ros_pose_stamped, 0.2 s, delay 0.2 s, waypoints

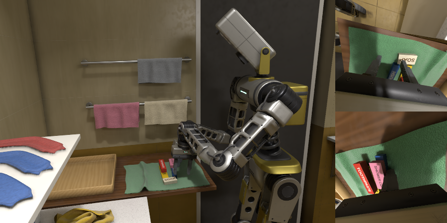R 401 -127 21, 34 5 -94, -93 -15 -34, 0. L 389 13 50, 12 2 -99, 98 15 12, 53. Base. Camera 455 1019 571, -1 -97 -23, -100 2 -3
right_pose: {position: {x: 0.4009, y: -0.1270, z: 0.0210}, orientation: {x: -0.748, y: 0.640, z: -0.113, w: 0.131}}
right_gripper: {position: 0.0000}
left_pose: {position: {x: 0.3887, y: 0.0126, z: 0.0502}, orientation: {x: 0.651, y: 0.756, z: 0.047, w: 0.040}}
left_gripper: {position: 0.0528}
base: {forward: 0.0000, left: 0.0000, turn_left: 0.000}

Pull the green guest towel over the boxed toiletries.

right_pose: {position: {x: 0.4172, y: -0.1247, z: 0.0216}, orientation: {x: -0.748, y: 0.640, z: -0.114, w: 0.132}}
left_pose: {position: {x: 0.3613, y: 0.0079, z: 0.0477}, orientation: {x: 0.652, y: 0.757, z: 0.036, w: 0.029}}
left_gripper: {position: 0.0428}
base: {forward: 0.0003, left: 0.0000, turn_left: 0.000}
